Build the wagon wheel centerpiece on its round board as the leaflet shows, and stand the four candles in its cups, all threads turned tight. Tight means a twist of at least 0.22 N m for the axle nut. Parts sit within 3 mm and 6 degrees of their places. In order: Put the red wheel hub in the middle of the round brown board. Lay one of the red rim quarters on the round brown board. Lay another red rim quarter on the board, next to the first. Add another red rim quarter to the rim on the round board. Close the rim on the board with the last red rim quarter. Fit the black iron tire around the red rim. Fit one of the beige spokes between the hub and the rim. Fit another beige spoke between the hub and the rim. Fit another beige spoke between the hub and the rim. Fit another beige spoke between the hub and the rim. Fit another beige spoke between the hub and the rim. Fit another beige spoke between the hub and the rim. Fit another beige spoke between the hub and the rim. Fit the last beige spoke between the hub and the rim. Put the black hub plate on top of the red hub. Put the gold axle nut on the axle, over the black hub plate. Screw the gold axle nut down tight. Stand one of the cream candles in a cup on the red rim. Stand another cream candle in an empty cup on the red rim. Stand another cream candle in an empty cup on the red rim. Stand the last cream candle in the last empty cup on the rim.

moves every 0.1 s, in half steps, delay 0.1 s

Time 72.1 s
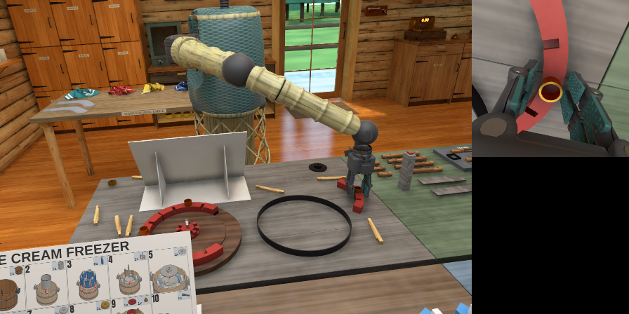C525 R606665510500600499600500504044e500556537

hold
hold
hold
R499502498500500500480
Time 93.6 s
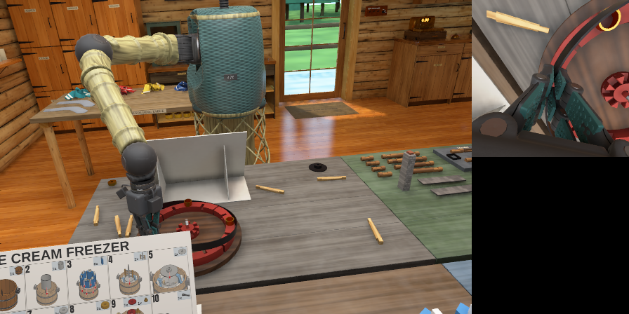C525 R433645430497600492560508580005e383534529

hold
hold
R502502499
R500506497
R499508498
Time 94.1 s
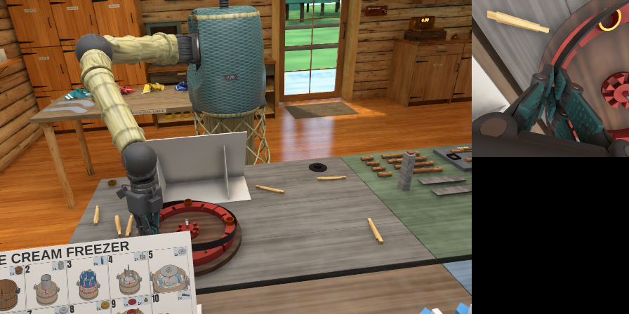C525 R433646430497600492560508580005e383534528

R500508500
R500506500
R502506499
R500506497
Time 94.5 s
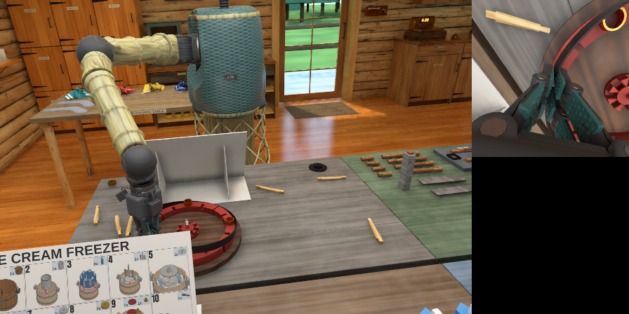C525 R433647429497600492560508580005e384536528

R500508497
R499508498502500499500
R500510500
R500510500
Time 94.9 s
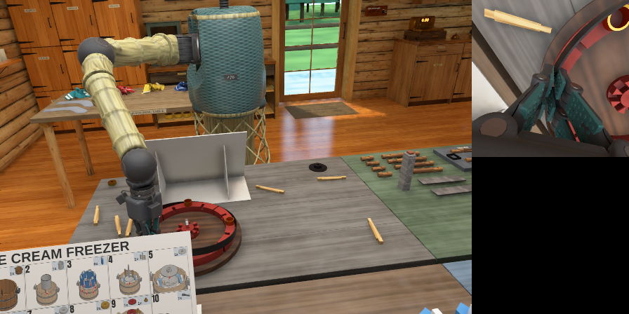C525 R432649429497600492560508580004e385537528

R500510500
R500510500
R500510500
R501508502
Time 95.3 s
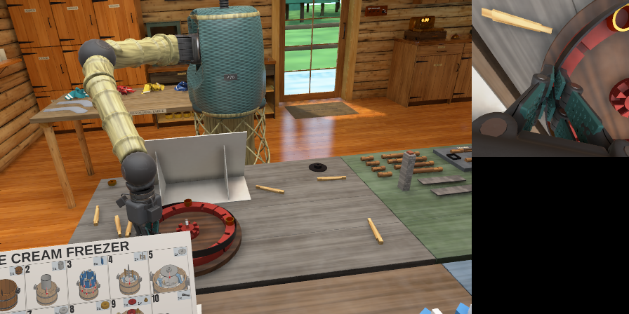C525 R432652428497600492560508580004e385539527

R501508502
R500508500
R500508500
R500508500
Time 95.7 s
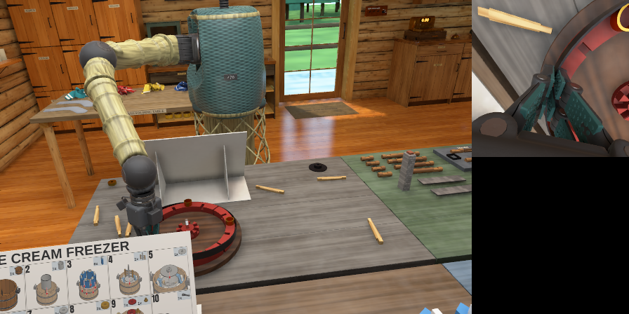C525 R432654428497600493560508580004e386540527

R500508500
R500506500
R501502502498500501500
R501500502
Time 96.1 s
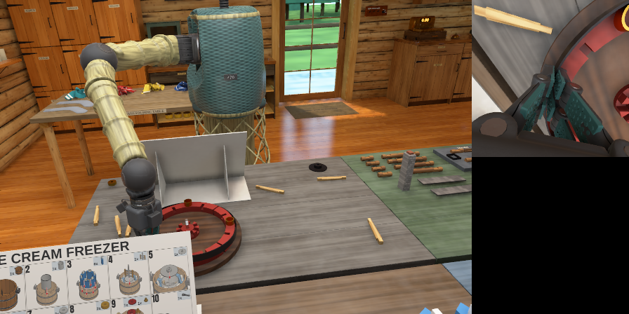C525 R432655428498600493560507580003e386541527

hold
R500502500500500500524
R500500500
hold
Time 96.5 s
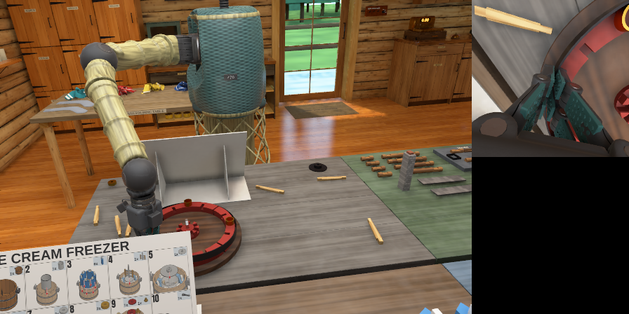C525 R432656428497600493560508580003e386541526

R501498502
R501498502
R503488500504500499500
R503478500508500497500e496502501
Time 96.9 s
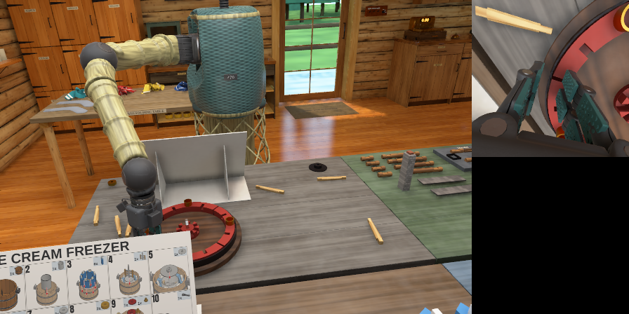C525 R432655428497600493560508580030e386541527

R501474502509500496500
R500480503508500497500
R501488502
hold
